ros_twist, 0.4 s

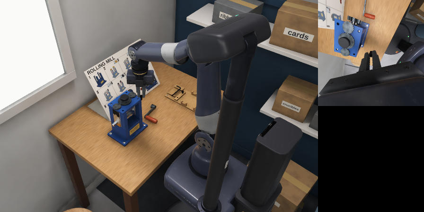R 444 11 299, 0 0 -100, -76 -65 0, 11. Base. Camera -315 681 1171, 51 -52 -68, -72 -69 0

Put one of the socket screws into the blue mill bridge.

twist: {linear: {x: 0.063, y: 0.096, z: -0.022}, angular: {x: 0.00, y: 0.00, z: 0.74}}
gripper: {position: 0.000}
cmd_vel: {linear: {x: 0.000, y: 0.000}, angular: {z: 0.000}}
